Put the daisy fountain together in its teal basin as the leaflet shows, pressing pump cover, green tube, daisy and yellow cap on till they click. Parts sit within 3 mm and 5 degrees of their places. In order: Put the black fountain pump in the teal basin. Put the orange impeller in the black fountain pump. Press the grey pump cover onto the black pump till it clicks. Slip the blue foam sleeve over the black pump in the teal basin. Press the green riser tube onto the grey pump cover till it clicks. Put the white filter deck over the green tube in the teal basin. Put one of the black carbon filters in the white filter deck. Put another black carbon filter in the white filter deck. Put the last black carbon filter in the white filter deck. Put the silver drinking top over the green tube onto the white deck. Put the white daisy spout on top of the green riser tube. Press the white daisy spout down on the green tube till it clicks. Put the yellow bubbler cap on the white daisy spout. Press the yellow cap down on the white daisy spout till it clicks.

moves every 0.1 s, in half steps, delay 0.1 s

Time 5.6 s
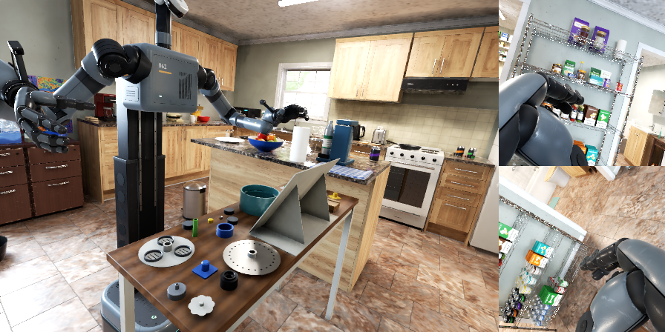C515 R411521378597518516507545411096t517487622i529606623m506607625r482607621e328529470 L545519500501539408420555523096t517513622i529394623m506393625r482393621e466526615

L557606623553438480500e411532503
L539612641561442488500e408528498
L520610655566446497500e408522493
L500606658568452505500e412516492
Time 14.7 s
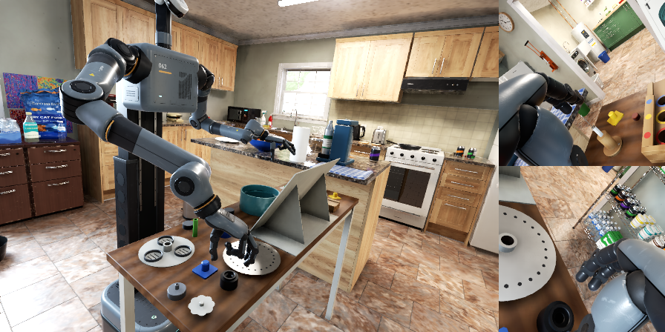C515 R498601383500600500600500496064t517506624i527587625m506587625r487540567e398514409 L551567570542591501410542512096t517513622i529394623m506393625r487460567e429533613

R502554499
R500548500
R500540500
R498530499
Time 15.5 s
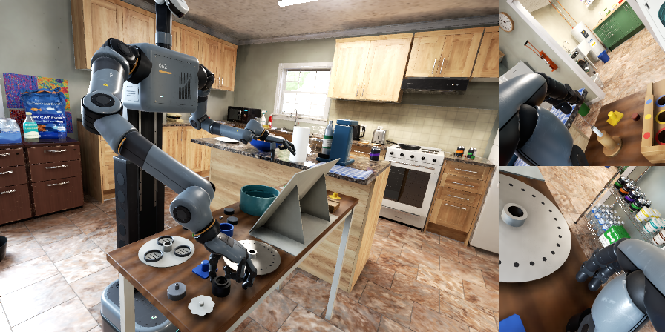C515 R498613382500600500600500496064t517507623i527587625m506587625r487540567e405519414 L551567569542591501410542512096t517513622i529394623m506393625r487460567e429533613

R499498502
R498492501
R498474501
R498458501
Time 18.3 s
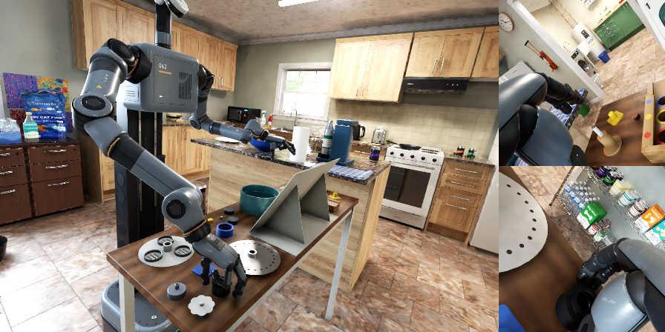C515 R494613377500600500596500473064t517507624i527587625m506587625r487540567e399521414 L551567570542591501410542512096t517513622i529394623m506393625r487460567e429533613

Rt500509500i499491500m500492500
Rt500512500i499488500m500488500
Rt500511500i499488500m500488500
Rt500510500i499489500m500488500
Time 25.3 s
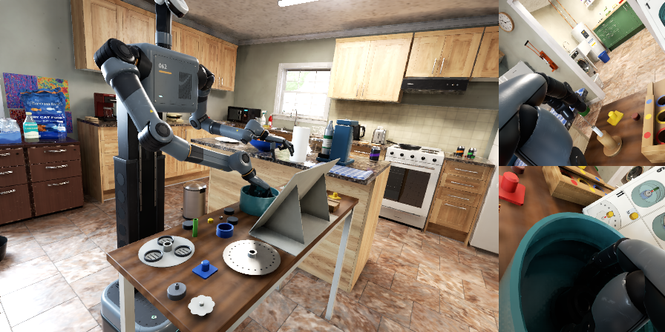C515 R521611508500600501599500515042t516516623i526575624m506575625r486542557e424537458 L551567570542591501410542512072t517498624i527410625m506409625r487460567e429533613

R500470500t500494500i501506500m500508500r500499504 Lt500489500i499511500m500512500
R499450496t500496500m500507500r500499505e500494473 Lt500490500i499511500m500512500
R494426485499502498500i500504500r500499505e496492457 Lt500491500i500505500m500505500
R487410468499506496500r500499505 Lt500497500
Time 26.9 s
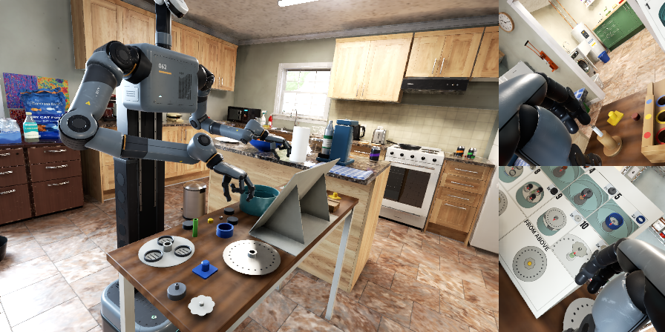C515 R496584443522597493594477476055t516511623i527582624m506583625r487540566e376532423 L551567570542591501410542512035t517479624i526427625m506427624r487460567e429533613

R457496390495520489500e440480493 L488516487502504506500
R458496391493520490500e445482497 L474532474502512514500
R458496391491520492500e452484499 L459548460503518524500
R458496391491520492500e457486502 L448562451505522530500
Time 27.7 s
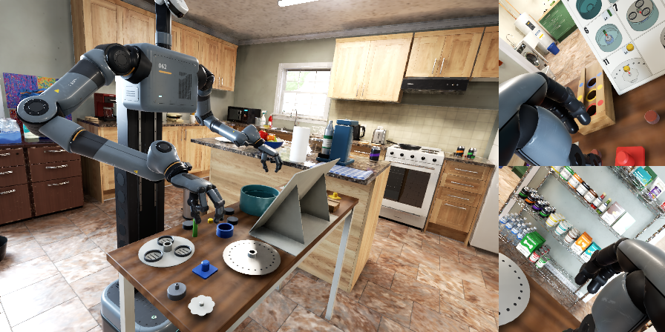C515 R478581395530592475579461453055t516511623i527582624m506583625r487540566e356526423 L532588554513599499408512537036t517479624i526427625m506427624r487460567e437527621

R485496454494510495500 L468558468501516518500
R491498476 L485544486502510514500
R497500490 L496522495
L500506500
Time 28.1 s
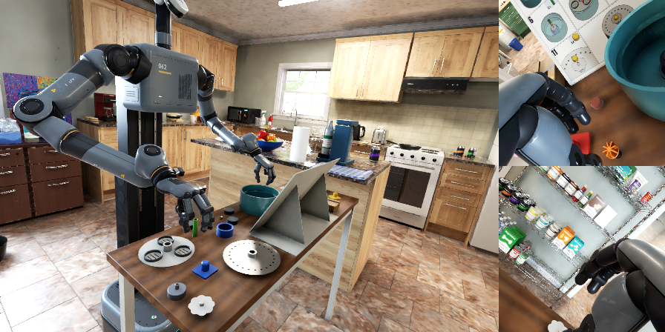C515 R474581386531590471576458450055t516511623i527582624m506583625r487540566e355526424 L526600548500600501411500546036t517479624i526427625m506427624r487460567e443527620

R500500500
hold
L499502498
L495522497498502501500
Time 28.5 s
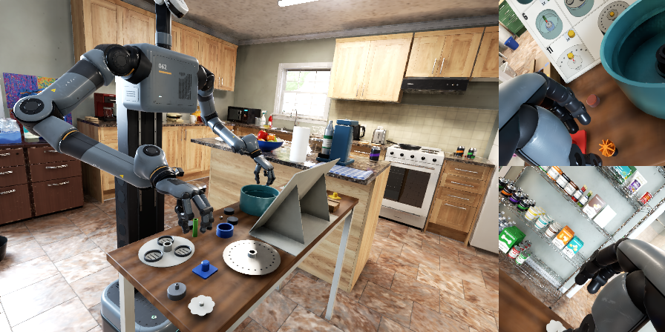C515 R474581386531590471576458450055t516511623i527582624m506583625r487540566e355526424 L526600548500600500411500546036t517479624i526427625m506427624r487460567e443528620

L493542496498504501500
L495546497
L498538499
L498522499
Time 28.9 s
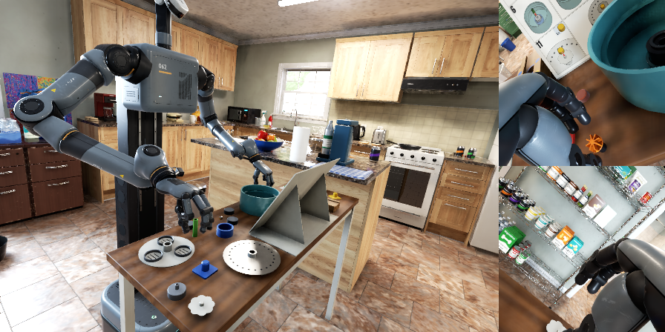C515 R475581386531590471576458450055t516511623i527582624m506583625r487540566e355526424 L525608547500600500412500548036t517479624i526427625m506427624r487460567e442531617

L500506500
hold
hold
L500500500t500496500i500503500m500502500
Lt500494500i500505500m500504500
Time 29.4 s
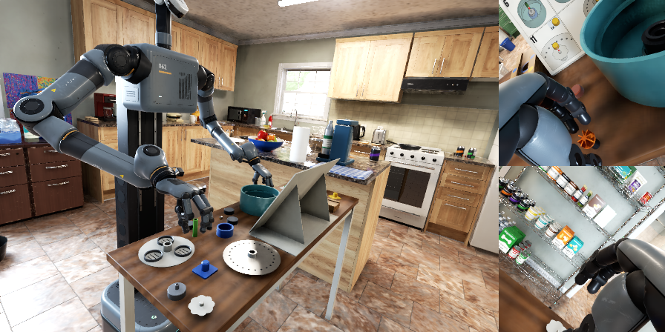C515 R475581386531590471576458450055t516511623i527582624m506583625r487540566e355526424 L524610547500600500412500548035t517479624i526427625m506427624r487460567e442531616

Lm500504500
Lt500495500i500505500m500504500
Lt500496500i500505500m500504500
Lt500496500i500505500m500504500
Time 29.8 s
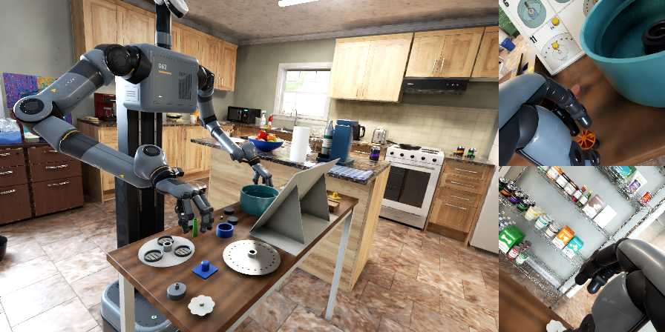C515 R475581386531590471576458450055t516511623i527582624m506583625r487540566e355526424 L524610547500600500412500548023t517472624i525433625m506432624r487460567e442531616

Lt500496500i500505500m500504500
Lt500495500i500505500m500504500
Lt499500500i500501500m500504500
Lm500504500
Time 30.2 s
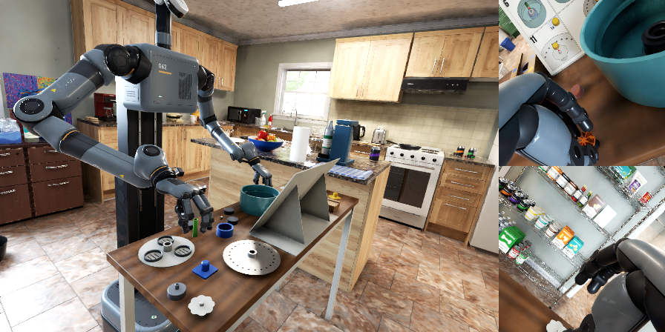C515 R475581386531590471576458450055t516511623i527582624m506583625r487540566e355526424 L524610547500600500412500548015t517469624i525438625m506437624r487460567e442531616

Lt500497499i500502499m500500499
Lt501491498i500504499m500500499r500500499
Lt501489497i500505499m500502499r500500497
L500496500t501491498
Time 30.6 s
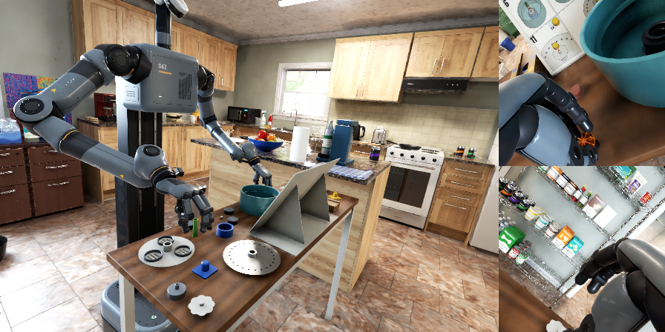C515 R475581386531590471576458450055t516511623i527582624m506583625r487540566e355526424 L524610547500600500412500548014t517468624i525438625m506437624r487460566e442531616

L501482496i500506498m500504499r500500497
L502464491r500500497
L501438481r500500497
L498416471t501491498r500500497
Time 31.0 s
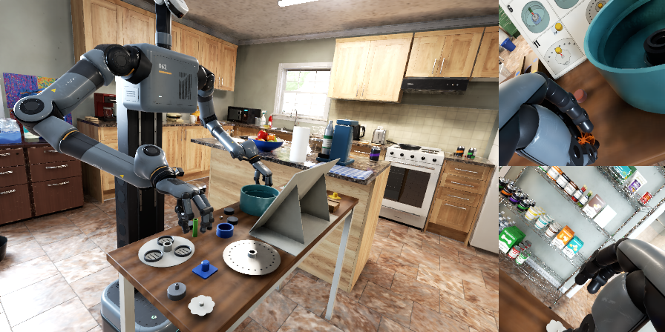C515 R475581386531590471576458450055t516511623i527582624m506583625r487540566e355526424 L525604546500600500412500547013t517468624i525439625m506438624r487460562e442529618

L492406459500502500500r500500497
L488408445500504500500e528492504
L487432435t502489497i499506499m500504499r500499498
R500500500 L491460426501504502500m500504498
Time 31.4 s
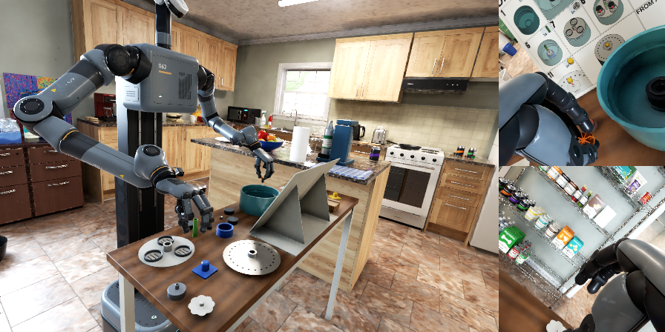C515 R474581386531590471576458450055t516511623i527582624m506583625r487540566e355526424 L523585535501600499413501549013t517467624i525439625m506438624r487460559e448529618

L496492416503504503500i499507498m500505498r500499499
L502518414506504505500r500499499
L505532424508504506500
L503538439509504508500
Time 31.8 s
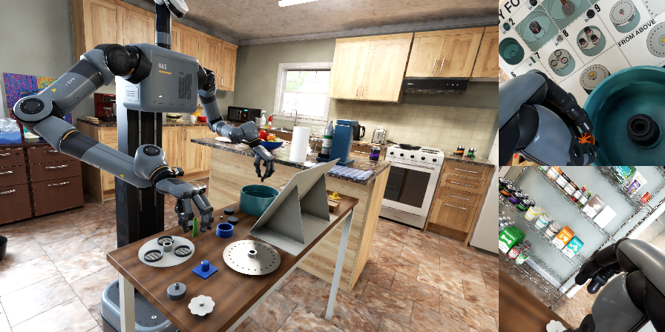C515 R475581386531590471576458450055t516511623i527582624m506583625r487540566e355526424 L522584517498600503414497551012t517467624i525439625m506438624r487458557e458537605

L497550453506502507500
L491560469
L489554482500500500500
L490538488
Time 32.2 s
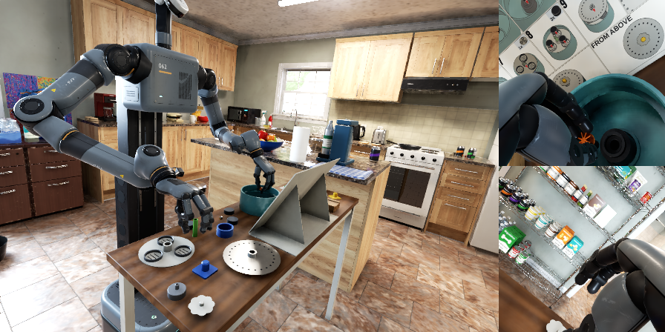C515 R475581386531590471576458450055t516511623i527582624m506583625r487540566e355526424 L521596508494600507415491552012t517467624i525439625m506438624r487458557e460542597

L496520493
hold
hold
hold
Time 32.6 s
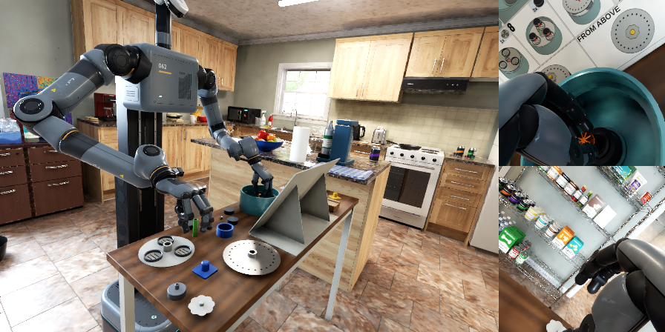C515 R475581386531590471576458450055t516511623i527582624m506583625r487540566e355526424 L520600507494600507415491552012t517467624i525439625m506438624r487458557e459542596

hold
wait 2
L500502500496500499500
L500504500493500498500
L499504502493500498500
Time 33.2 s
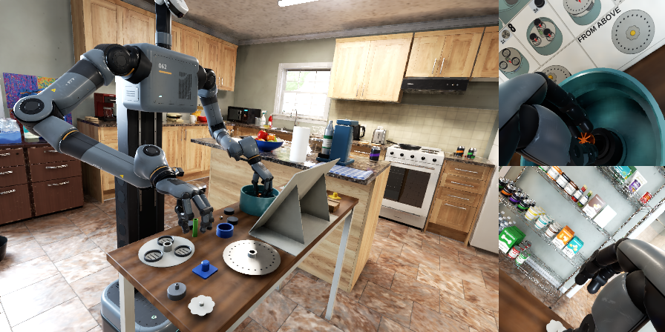C515 R475581386531590471576458450055t516511623i527582624m506583625r487540566e355526424 L520600507495600505415493553012t517467624i525439625m506438624r487458557e458542596

L499506502
L500508500498500499500
L500508500
L500508500
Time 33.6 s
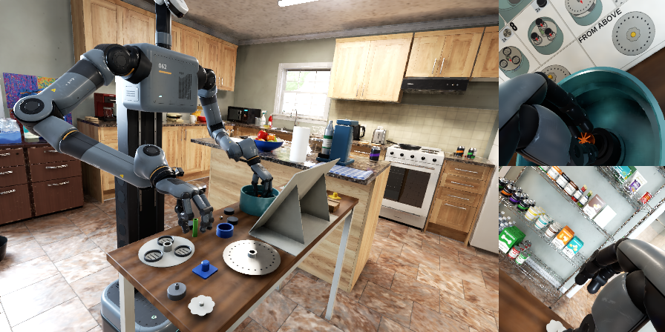C515 R475581386531590471576458450055t516511623i527582624m506583625r487540566e355526424 L520601507496600502415495553012t517467624i525439625m506438624r487458557e457542597

L500508500
L500508500
L500506500
L500506500
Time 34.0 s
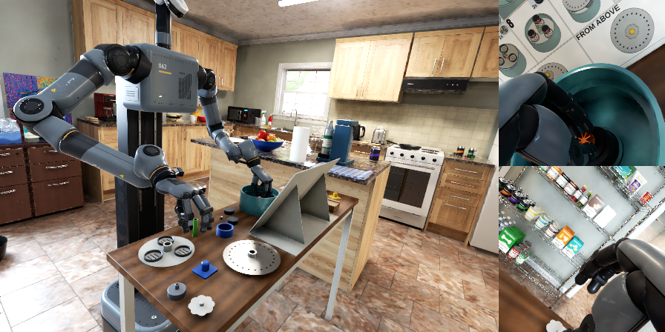C515 R475581386531590471576458450055t516511623i527582624m506583625r487540566e355526424 L520603507496600502415495553012t517467624i525439625m506438624r487458557e457543597

L500504500
L500504500
hold
hold
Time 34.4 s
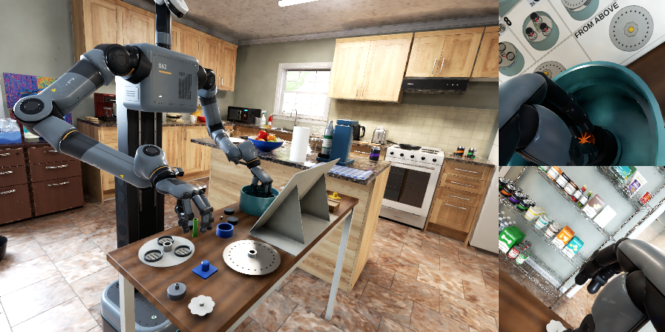C515 R475581386531590471576458450055t516511623i527582624m506583625r487540566e355526424 L520604507496600502415495553012t517467624i525439625m506438624r487458557e456543596

hold
Rt501497500i500503500m500503500 Lt500495498i500503499m500502499
Lt500501500i500501500m500501500
L500498500i500499500m500499500
Ri500501500 Lt500501500i500498500m500498500
Lt500501500i500497500m500497500
